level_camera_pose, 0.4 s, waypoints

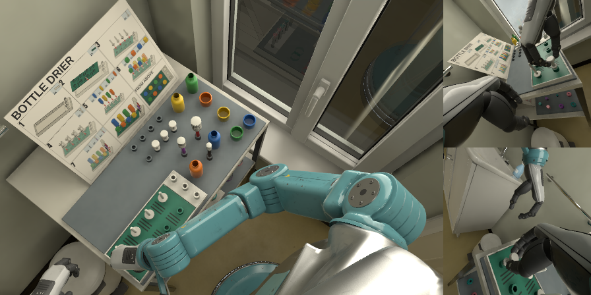R -204 963 68, 0 100 0, -99 0 11, 16, tips 15 30 124, 21 62 125, 4 61 126. L -348 952 20, 0 100 0, -11 0 -99, 30, tips 15 -24 125, 21 -69 126, 4 -69 125. Base. Camera 1035, 1 93 36, 100 -1 0
R449741267500600500401500511016t500500500i500500500m500500500 L413738255500600500489500401030t500500500i500500500m500500500 B500500500

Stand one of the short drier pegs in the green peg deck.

R449742267498600500401498511001t500504499i500497499m500500499
